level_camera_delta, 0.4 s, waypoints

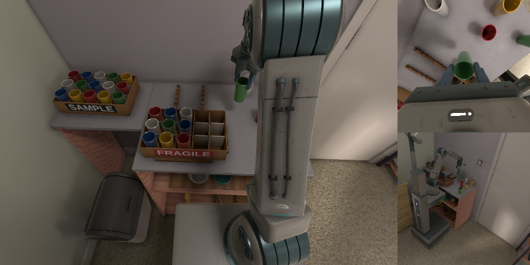R 165 482 576, 0 100 1, 68 1 -74, 48. Base. Head 0 54. Camera 685, 0 81 58, 100 0 0

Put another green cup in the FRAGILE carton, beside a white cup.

R355511448500500500494 B500500500
